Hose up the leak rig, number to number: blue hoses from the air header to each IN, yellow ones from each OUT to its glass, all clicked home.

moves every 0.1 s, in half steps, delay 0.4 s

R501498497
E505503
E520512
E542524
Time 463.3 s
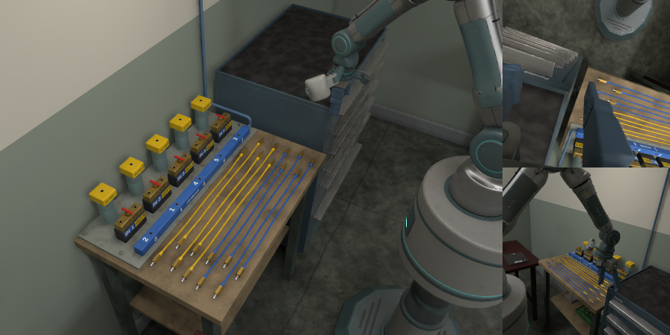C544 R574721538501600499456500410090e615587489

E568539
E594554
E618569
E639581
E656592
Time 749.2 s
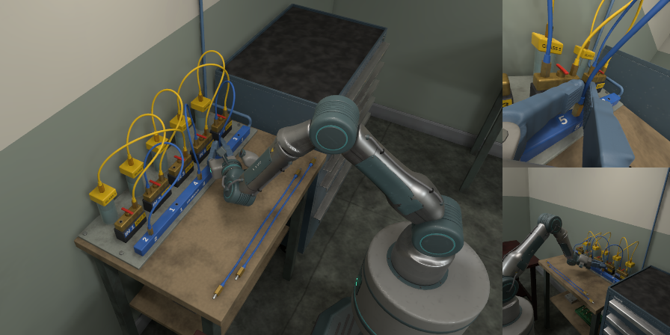C544 R480744526473511596596494528007e551661449

R503548505
R503534503495500495500
R503518503497500495500
R504506501499500496500
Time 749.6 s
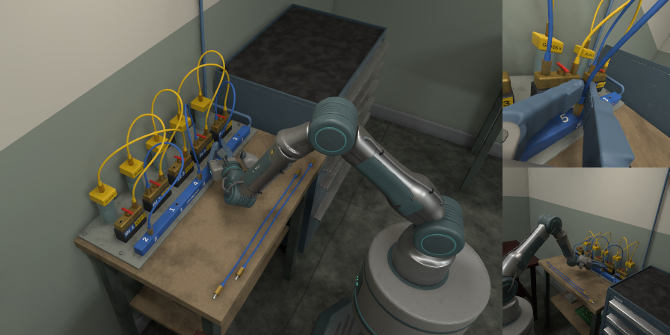C544 R480744526473509596596495528006e550662449

R504498501501498496500
R504496501
hold
hold
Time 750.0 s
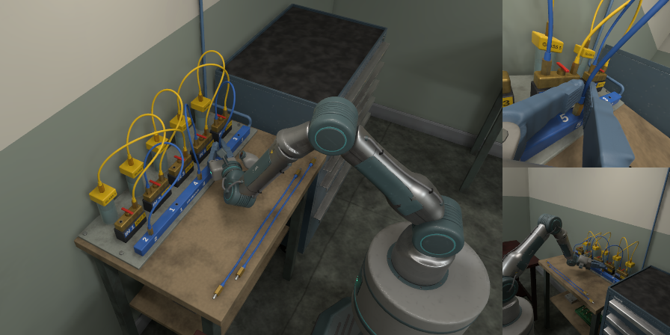C544 R480744526473510596596494528006e550661449

R504496501502500501524
hold
hold
hold
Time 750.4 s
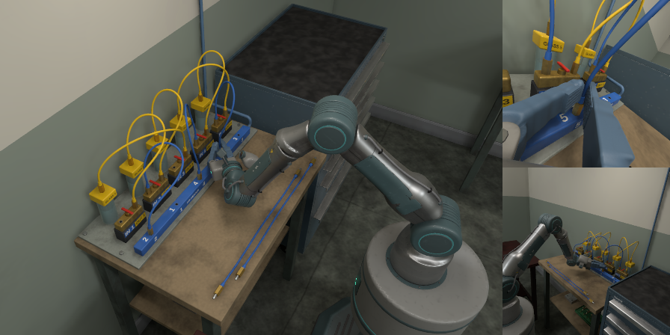C544 R480744526472510596596493528006e551661449

hold
hold
R508494479
R518486445
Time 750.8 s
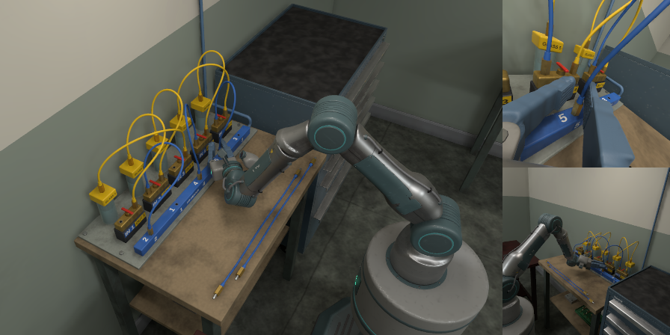C544 R480744526472509596596493528031e551661449

R538478423492506506500
R562476426480516519500
R579484453468530533500
R584496486462542544500
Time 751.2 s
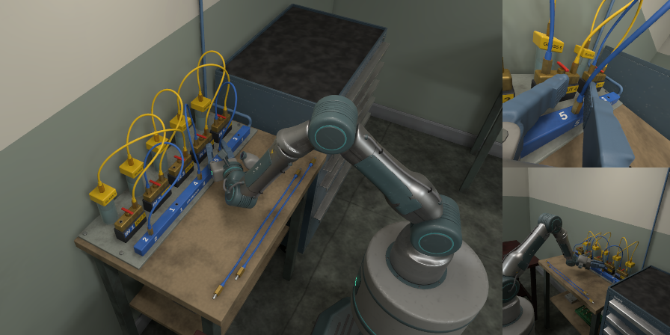C544 R481744523472509596596493528031e551660448

R579508512460548550500
R574512520459552556500
R568510518462554555500
R561510515464556554500
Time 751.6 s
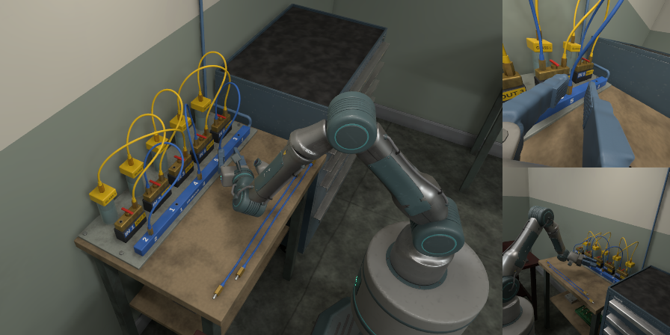C544 R493740511483520597598512515031e558651439

R557510515468556554500
R553510513469558555500
R552510511473558553500
R548508510474560552500
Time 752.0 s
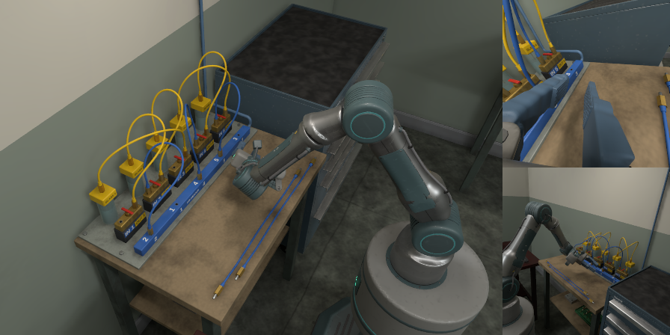C544 R508743514505544590584547472031e566645441

R546508512476560550500
R546508511477562550500
R544508509477564549500
R544506509479564548500
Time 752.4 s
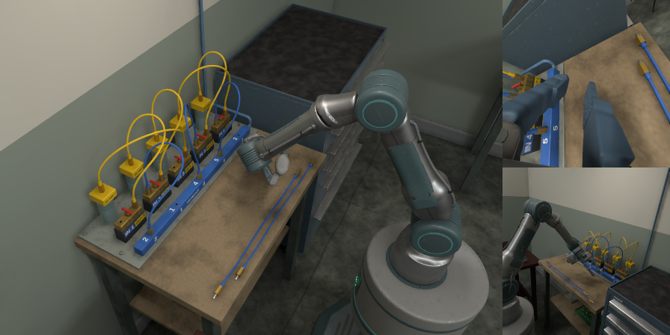C544 R519745516518566573542562434031e574640445

R542506509481566546500
R544506510480568544500
R544506510480568542500
R544504511481568540500
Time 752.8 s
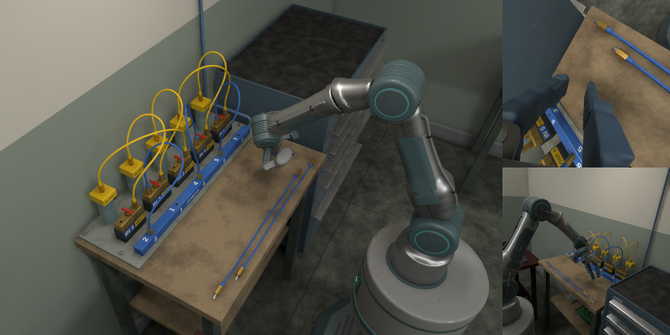C544 R528747518520583552485555418031e582637449

R542504512485570537500
R543504511484572537500
R545504512483572537500
R547504513484574534500
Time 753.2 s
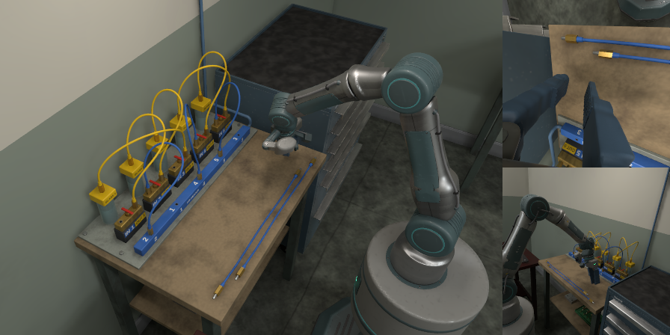C544 R536749521512594532432531433031e591634453

R548506514485574532500
R550504516486574530500
R552504517487572528500
R549504516487566523500
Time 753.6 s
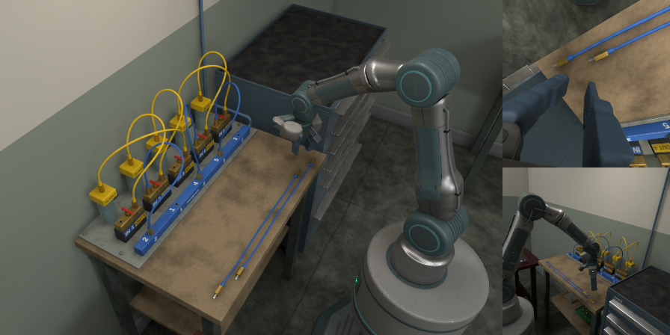C544 R545750523499599517403503476031e599632455

R540502513491550516500
R525500507495528509500
R511498500499512504500
hold
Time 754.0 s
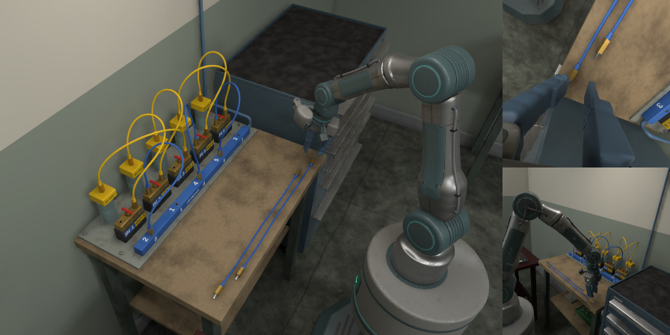C544 R555752527485598511406482529031e606631457

hold
R501498498
hold
hold
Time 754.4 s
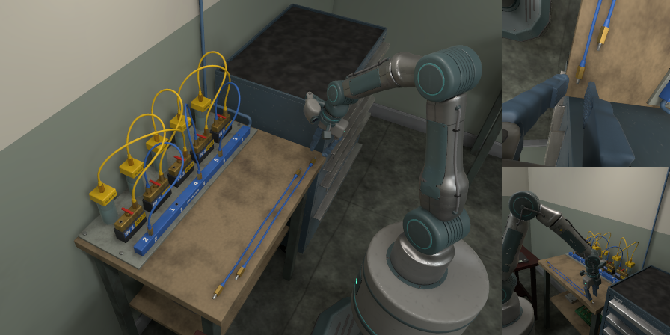C544 R560752529481598511415478548031e609630457

R492516486502500501490
R486536475
R485550473500500500500
R488550480
R495542490
R500530496
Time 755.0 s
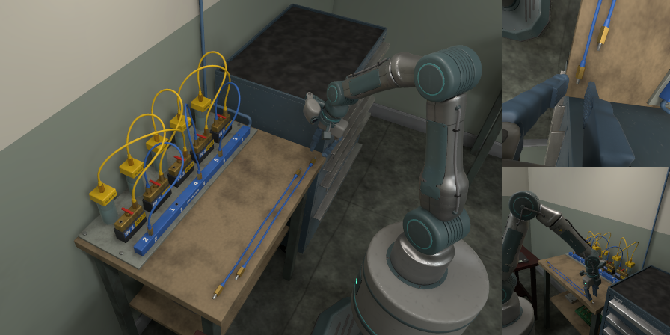C544 R559753528481597511415478547028e609630457

R501514496
hold
hold
R499504497500500500490
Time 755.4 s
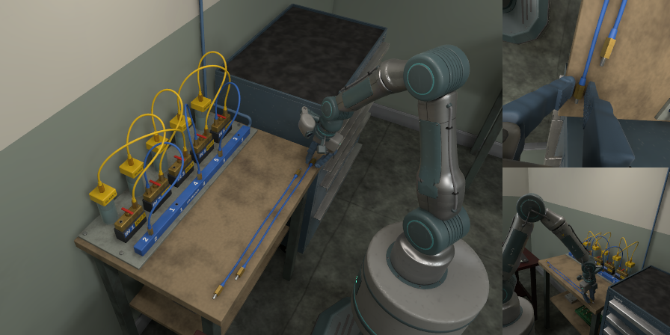C544 R557764524481598511415478547021e605632461

R499504497500500500490
R501504498500500500490
R499504497502500501486
hold
hold
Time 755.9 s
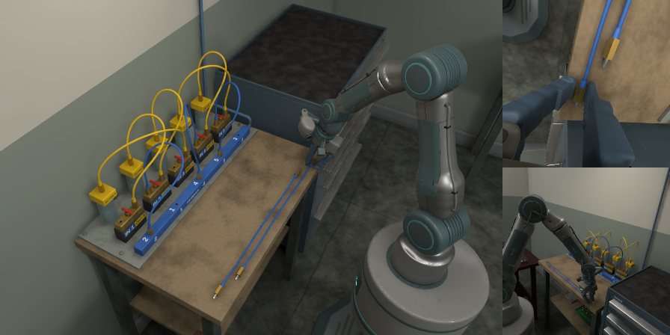C544 R557765524481598511415478547020e604633462

hold
hold
hold
hold
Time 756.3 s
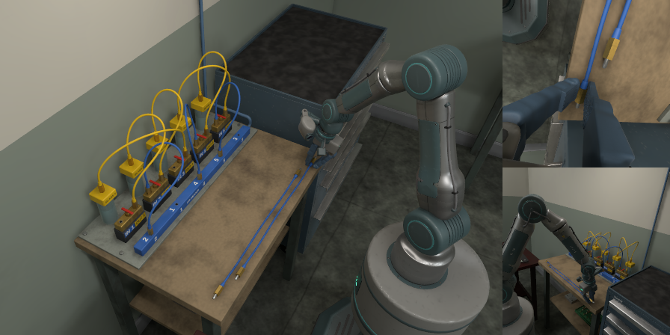C544 R557765524480597511415477547013e604633462

R499498497
R499484497
R500468496
R499452491
R499458491
hold
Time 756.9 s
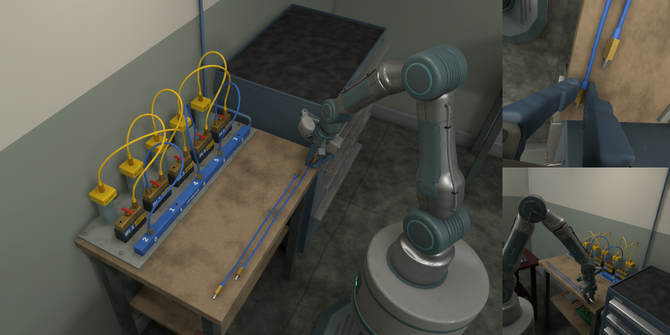C544 R557765524481597511415478547013e604633462

R501494498
R501498498
hold
hold
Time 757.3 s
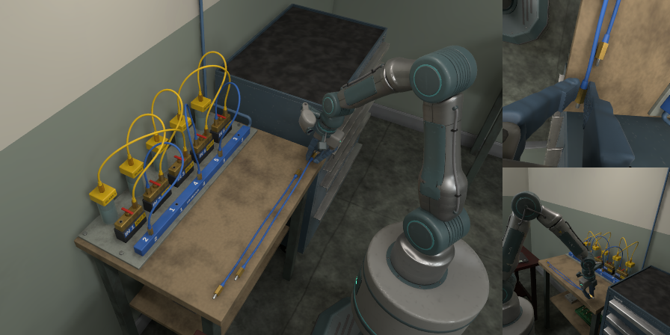C544 R556758523481597512415477547013e607631457

R475468482506484496500
R448440467514464492500
R437426458524444488500
R438430460526434486500
R441432463530430483500
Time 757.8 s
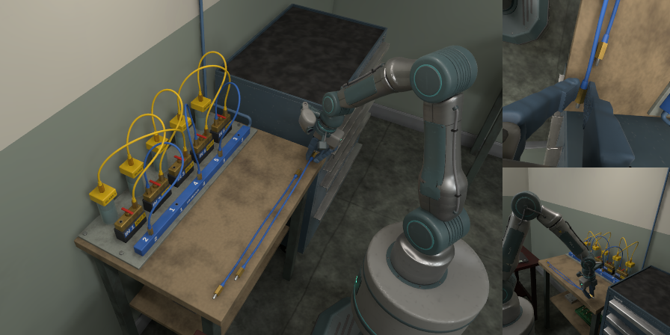C544 R556758523481597511414478547013e607631457

R445434465531428482500
R446436467532428481500
R449438467532432477500
R448440469533434476500
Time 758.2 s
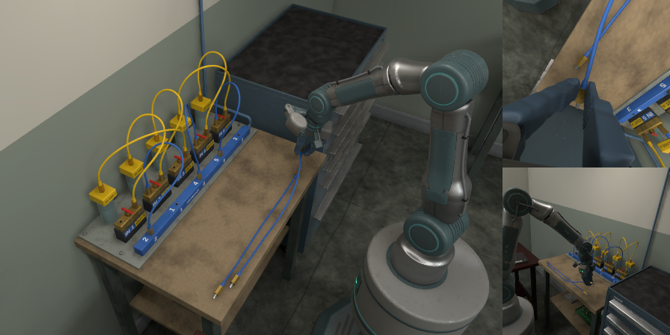C544 R543743515483596521402482504013e609628447

R450440469535434474500
R452442471536434473500
R452440470539436473500
R450442470540438472500
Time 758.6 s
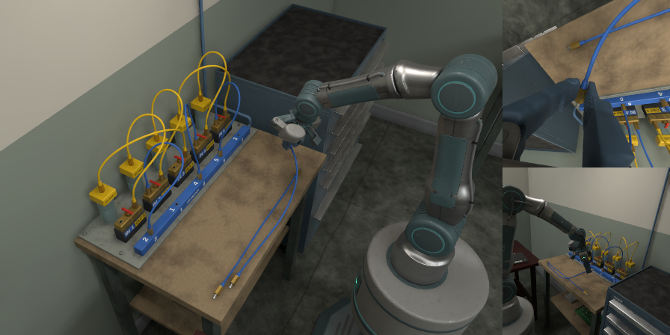C544 R532730509484592535412503454013e611626439

R450440471542440471500
R449440472545442468500
R451440472546442467500
R450440470548444469500
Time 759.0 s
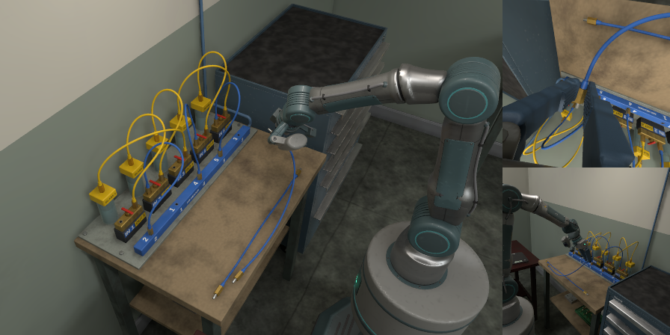C544 R521718503482584551445534424013e612626435

R448438470550448468500
R445440471552450468500
R438446473555452465500
R431456476556456465500
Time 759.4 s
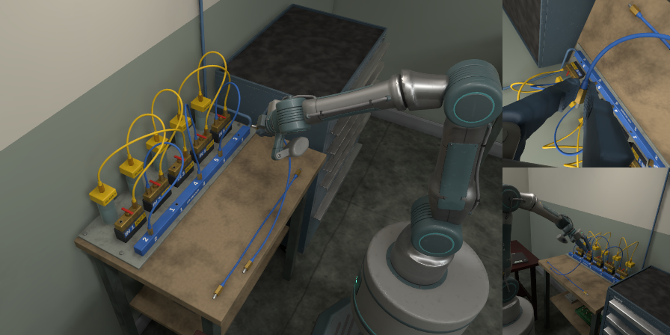C544 R511706497475570567491567426013e612626432

R421466478556458463500
R415484485558462461500
R412498492559466460500
R412516498561468456500
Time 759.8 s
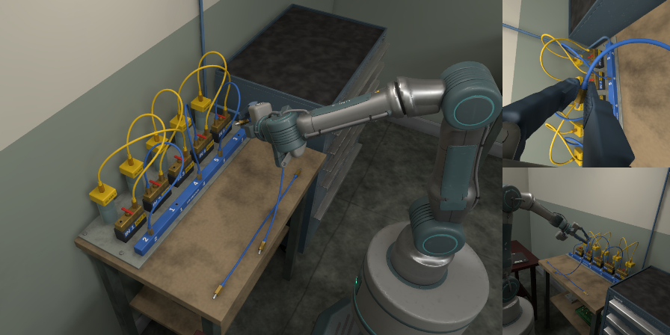C544 R498695492463550578532586460013e610626431

R411528503559470455500
R413542507561472456500
R413552512562474455500
R415570519562476455500
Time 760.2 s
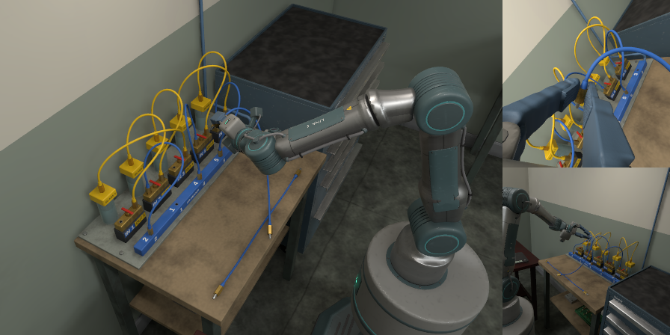C544 R480693489453529584562578507013e596629430

R420584525559478456500
R434602534550480461500
R449608536538484467500
R467594535522490480500
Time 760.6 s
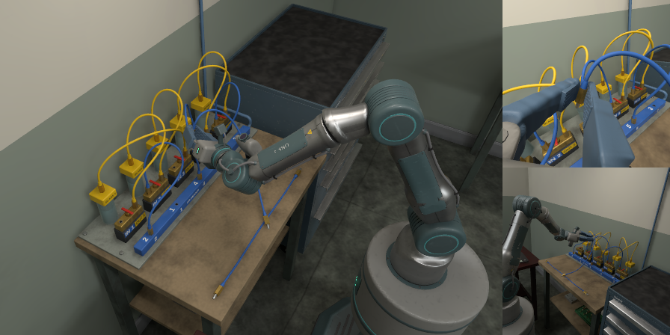C544 R460702490444510582577541548013e576638431

R482570527
R493540517
R499518507
R502504504
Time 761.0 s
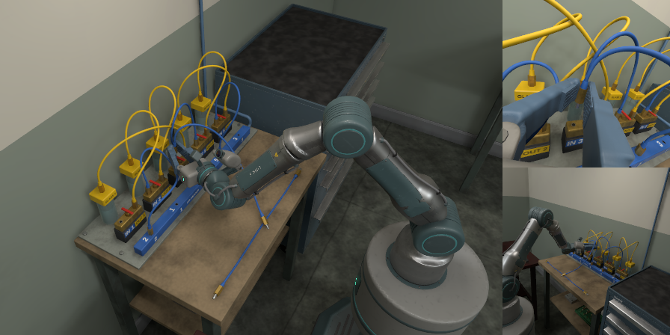C544 R447723496435500576576501565013e556653437

hold
hold
hold
R503498500
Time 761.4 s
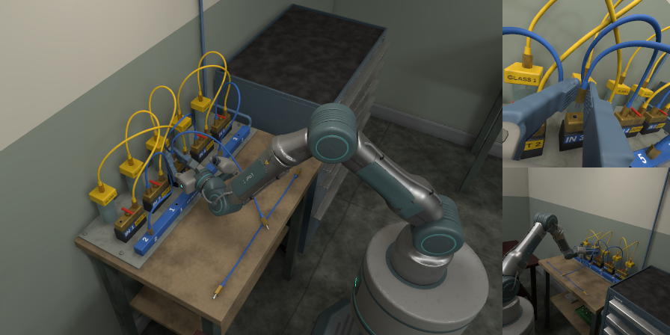C544 R445731499434500575575500566013e550660440

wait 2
R503512500501502499500
R503524500
R500528500
R502518501
R503516500498500499500
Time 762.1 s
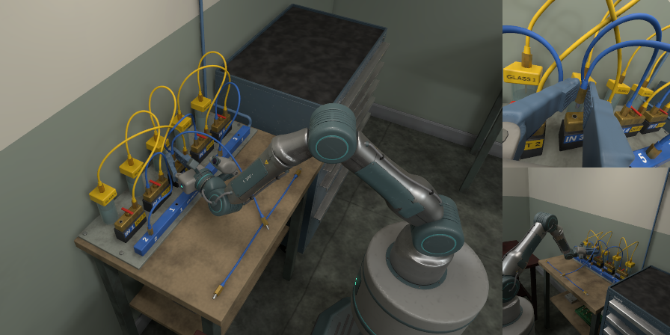C544 R445732499434500575575500566013e550660440

R503516500
R503514500
R503510497
hold
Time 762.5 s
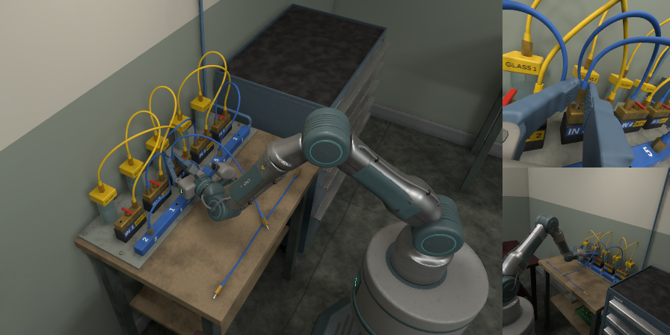C544 R444737499435500576576499565013e547663440

hold
R503516497495500496500
R501526498
R501534498495500493500
R503536497495498493500
R501544498
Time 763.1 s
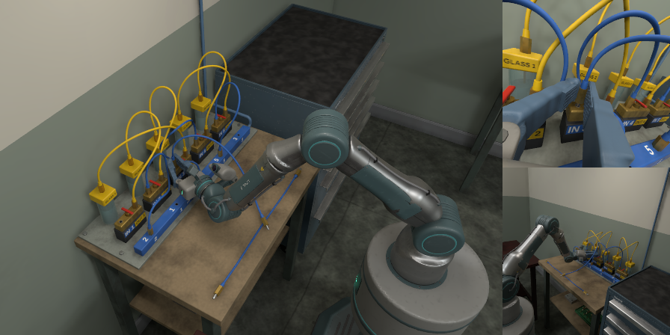C544 R445738500435499576576499565013e546665441

R503550497
R501550498
R501546498495500490500
R501544498
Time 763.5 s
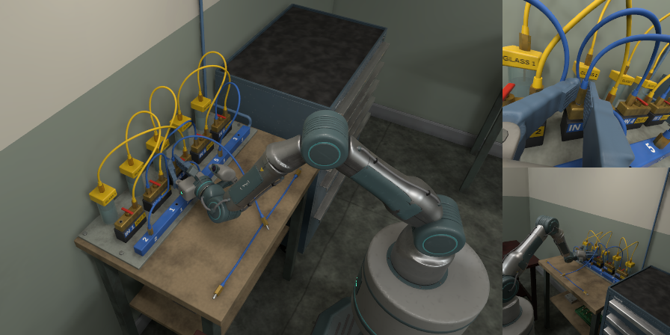C544 R445739500435501576576500565013e545666441

R501540498
R501528498494500495500
R503514497495500496500
R503504497497498497500
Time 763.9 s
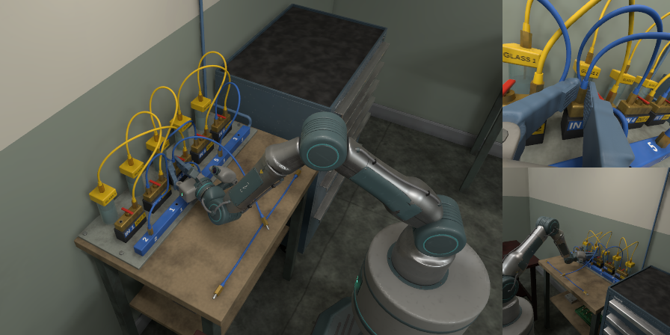C544 R445740500435499576576499565013e544667441

R503496497498498499500
R503494497
hold
hold
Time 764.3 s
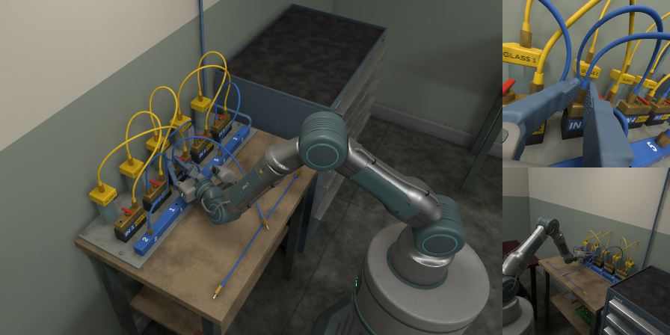C544 R445740500435500576576499565013e545667441

R503494497499500502517
hold
hold
hold
hold
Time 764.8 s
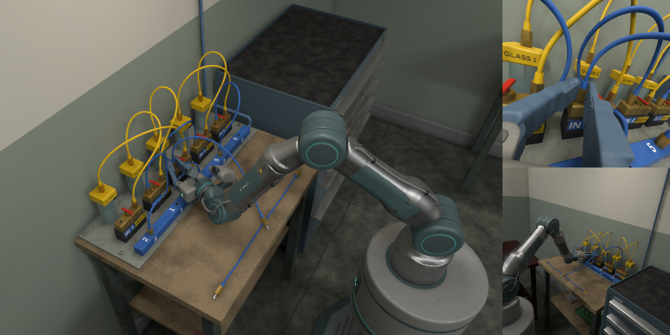C544 R444740500435500576576498565013e545666441

hold
R514494483
R539490454
R567484428498504496500
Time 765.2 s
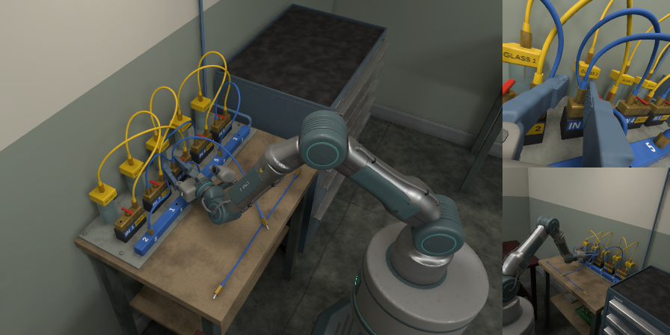C544 R445740500435500576576498565030e545666441

R591478412497512485500
R605478413492524472500
R614486422483534461500
R615496432474540454500
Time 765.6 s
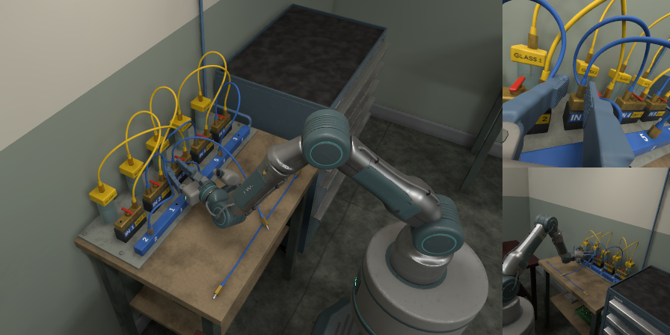C544 R449739494435500576576498565030e547663439

R611502438462540454500
R608504441452536457500
R604504438442532461500
R603504435432528467500
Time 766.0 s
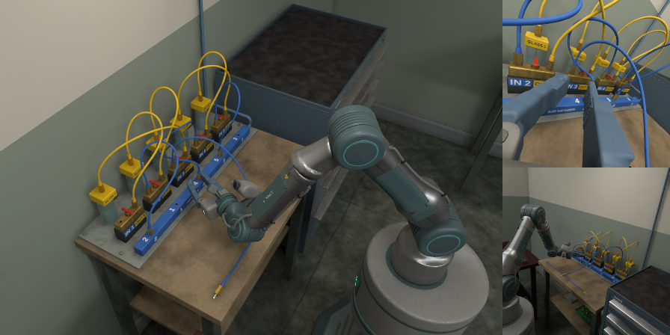C544 R471736477451519585585486551030e558650426

R603506430424522472500
R606504426420516476500
R609500422418512483500
R598496425427510488500
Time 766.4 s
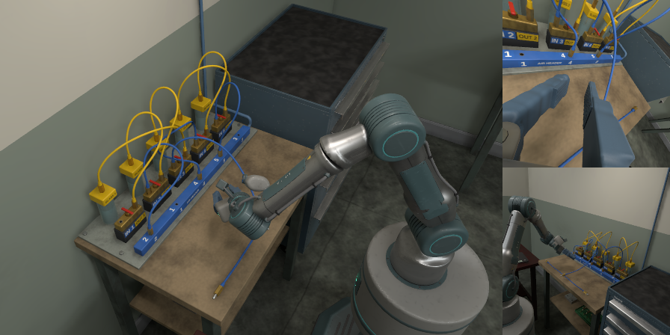C544 R492737465483557580589475537030e573640421

R578494439443506495500
R554496459463504497500
R531496478482502498500
R515498492492502498500
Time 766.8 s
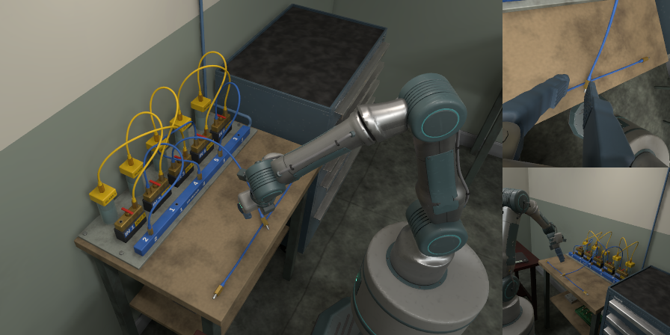C544 R514739449501592539590483540030e592631426

hold
hold
R502496498
hold
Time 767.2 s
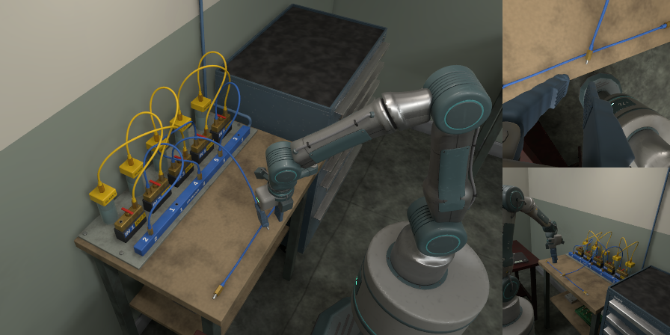C544 R523738442503598518591490541030e603627429

hold
hold
hold
hold
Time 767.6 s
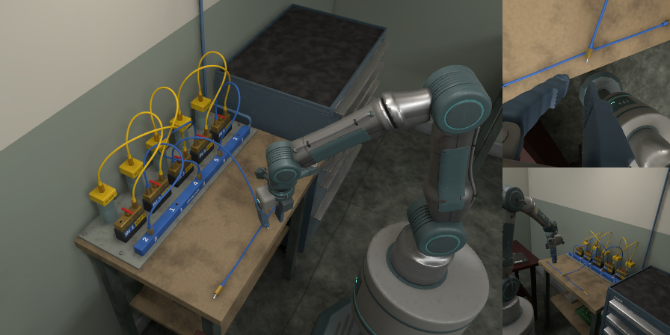C544 R523738442503598517591490541030e604627429

R504498502
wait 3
R498532528510496507500
R494564556521494512500
R496572561522494510500
R497556547518496509500
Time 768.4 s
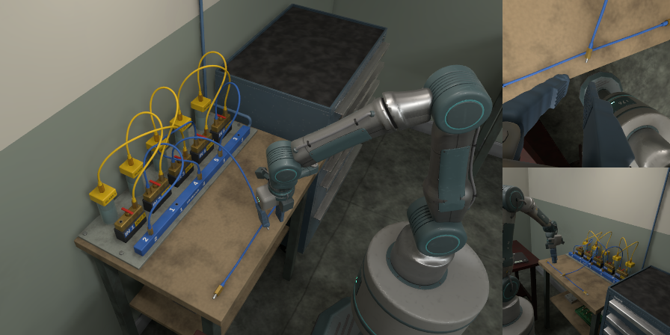C544 R524738442503598517591490541030e604627429

R500534530512498508500
R502516516507498504500
hold
R502500502
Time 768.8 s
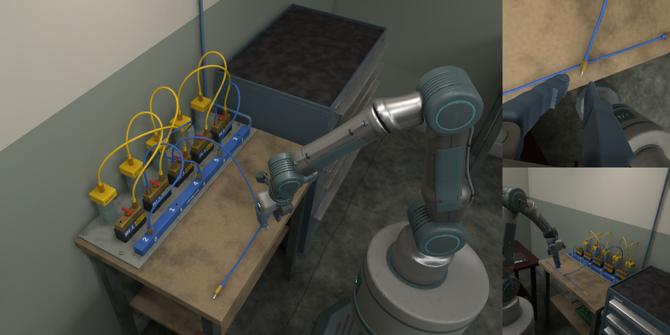C544 R523748450498596527590490542030e599628429

hold
hold
hold
R490504523499504492491
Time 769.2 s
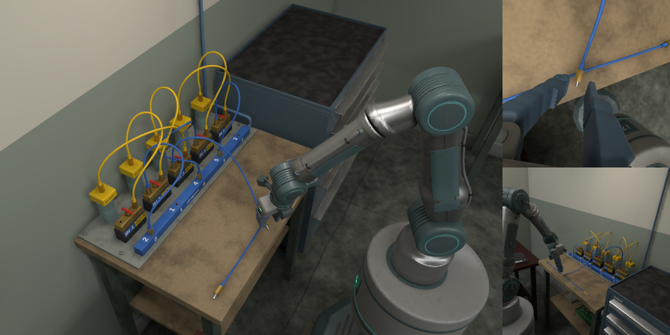C544 R522753454494594533590491543030e597629430

R477512544499508484500
R469526554499510482500
R475530548500508485500
R485530532
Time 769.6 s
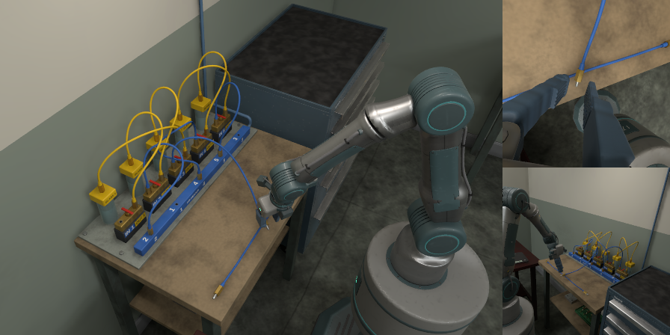C544 R522754455494594533590490543030e597629430

R493528517
R499516507
R500504503500500500500
hold
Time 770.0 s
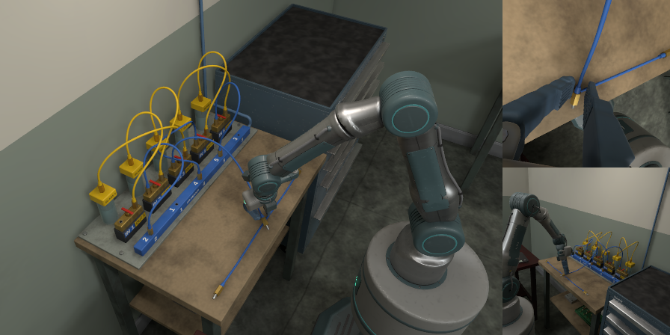C544 R516759465508595532590480538021e583634434

R503498500
R503498500500500500480
hold
hold
